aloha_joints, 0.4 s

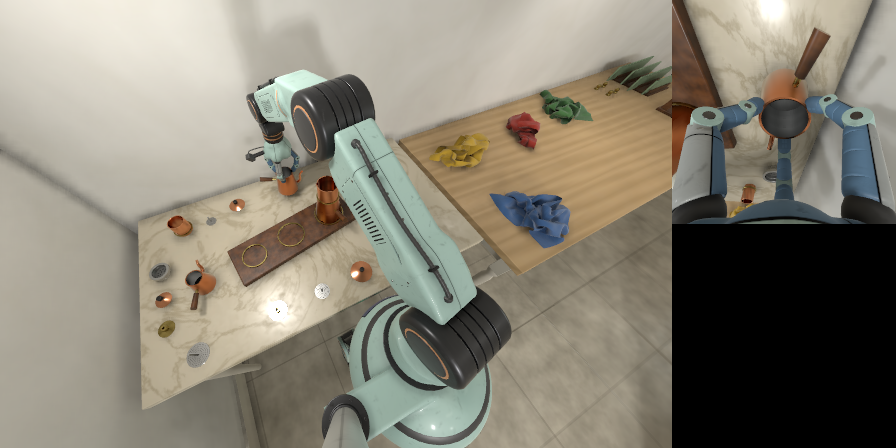R joints -10 52 63 -1 61 32, 634 109 100, 0 0 -100, 93 -38 0, 53, tips 0 -33 146, 30 18 146, -31 18 146. Torso joints 315. Base. Camera 31 181 701, 47 -22 -86, -42 -91 0
[-0.168, 0.906, 1.097, -0.012, 1.060, 0.558, 0.38, 0.000, -0.033, 0.146, 0.030, 0.018, 0.146, -0.031, 0.018, 0.146, 0.315, 0.000, 0.000, 0.000]

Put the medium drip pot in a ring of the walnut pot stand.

[-0.206, 0.740, 1.348, -0.016, 0.981, 0.094, 0.27, 0.000, -0.007, 0.135, -0.002, -0.001, 0.129, 0.003, -0.002, 0.129, 0.315, 0.000, 0.000, 0.000]
